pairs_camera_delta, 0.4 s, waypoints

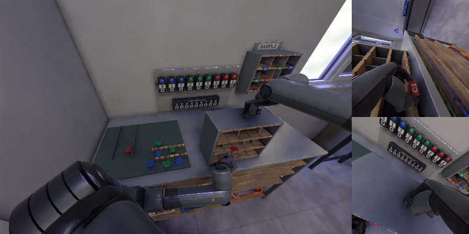R 356 13 579, -3 88 48, -5 -48 88, 0, tips 37 65 99, 25 44 64, 6 40 65, -13 37 59. L 261 262 660, -11 21 97, -95 27 -17, 16, tips 17 -24 123, 25 -68 124, 6 -45 63, -14 -43 56. Base. Head 37 38. Camera 644, 0 -79 -61

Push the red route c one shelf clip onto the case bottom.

R: position x=+2 y=+23 z=+13 rotation rx=-2.6 ry=+0.2 rz=-1.4 thumb thumb_x=+0 thumb_y=-19 thumb_z=+17 index index_x=+0 index_y=+0 index_z=-1 middle middle_x=+0 middle_y=+0 middle_z=+0 ring ring_x=+0 ring_y=+0 ring_z=+1 | L: position x=+0 y=-4 z=+11 rotation rx=-0.2 ry=-0.2 rz=+0.1 grip=-16 thumb thumb_x=+2 thumb_y=-13 thumb_z=-3 index index_x=-1 index_y=+12 index_z=-4 middle middle_x=+0 middle_y=+0 middle_z=+0 ring ring_x=+0 ring_y=+0 ring_z=+0 | base forward=+0 left=+0 turn_left=+0.0
